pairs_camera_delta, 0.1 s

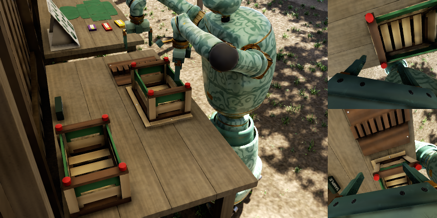R -127 -317 1536, 0 80 60, 96 -17 23, 110. L 61 -156 1318, -4 80 59, 14 -58 80, 88. Base. Camera 869, 0 -81 -59

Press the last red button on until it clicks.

R: position x=+4 y=-9 z=+9 rotation rx=+0.5 ry=+7.7 rz=+5.5 | L: position x=+26 y=+15 z=-45 rotation rx=-0.1 ry=-0.2 rz=-1.0 | base forward=+0 left=+0 turn_left=+0.0
